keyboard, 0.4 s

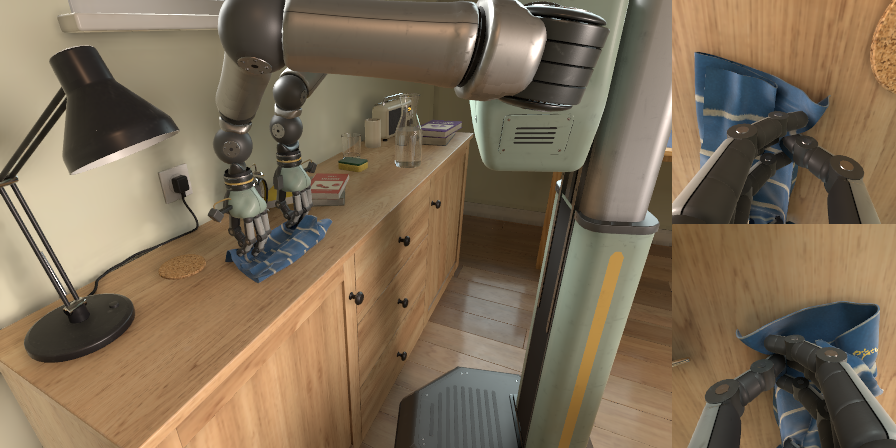R -130 414 916, -2 100 0, 86 2 -51, 0, tips 0 -7 144, 23 -8 141, 0 9 147, -23 -3 144. L -214 415 774, 1 100 -1, -86 1 51, 0, tips 0 7 144, 23 12 140, 0 -9 147, -23 4 144. Base. Camera 667, -2 43 90, 100 6 0

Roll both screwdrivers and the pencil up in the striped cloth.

R> d3 r11 s2 L> d2 r12 s1
